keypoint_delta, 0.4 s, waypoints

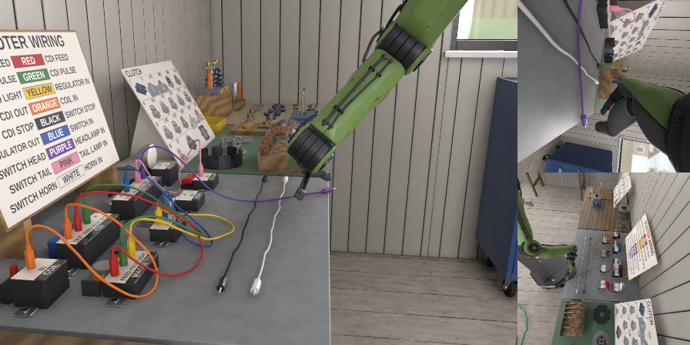R 140 309 1049, 61 53 59, -64 -11 76, 9, tips 15 30 125, 16 63 125, 6 44 74, -10 40 66. Base. Camera 358, 0 28 96, 100 0 0

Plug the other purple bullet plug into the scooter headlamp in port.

R508536515505507483501509492t500500500i500500500m500500500r500500500 B500500500
